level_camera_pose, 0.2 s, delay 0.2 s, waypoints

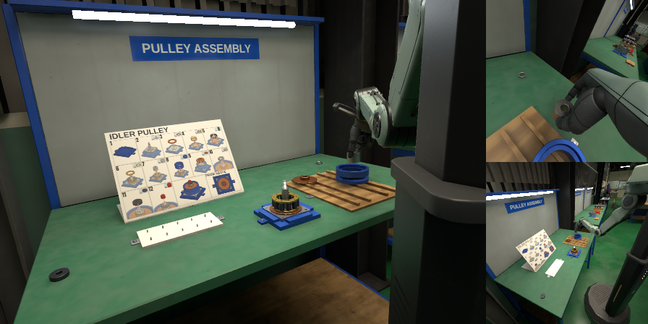R 425 260 1121, -20 96 21, 67 -2 74, 26, tips 20 25 148, 20 87 150, 8 54 76, -13 52 67. Base. Camera 352, -2 23 97, 100 7 0
R606565530480596521567498574026t500500500i500500500m500500500r500500500 B500500500

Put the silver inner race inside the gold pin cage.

R590556513479596521567498575011t503526494i503475493 B500500499
